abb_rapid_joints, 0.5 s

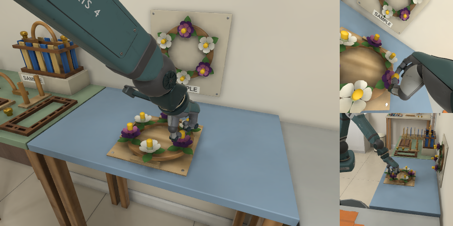R joints 44 12 122 9 0, 433 -335 66, 0 0 -100, 72 -69 0, 4, tips 18 33 106, 19 59 108, 7 43 70. Torso joints 487. Base. Camera -1 -281 407, 85 -4 -52, -4 -100 2
MoveAbsJ [43.7,12.0,122.1,9.0,0.3], vmax, fine, tool0;
g_MoveTo 3.8;
Set_thumb [18.1,32.5,106.0];
Set_index [18.8,59.2,107.7];
Set_middle [6.5,43.4,70.2];
Set_torso [486.8];
Set_base [0.0,0.0,0.0];

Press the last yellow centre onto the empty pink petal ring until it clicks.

MoveAbsJ [42.4,12.3,121.4,9.4,0.1], vmax, fine, tool0;
g_MoveTo 0.5;
Set_thumb [18.3,34.6,105.0];
Set_index [18.8,55.2,106.3];
Set_middle [6.6,43.5,65.9];
Set_base [-0.1,0.0,0.0];
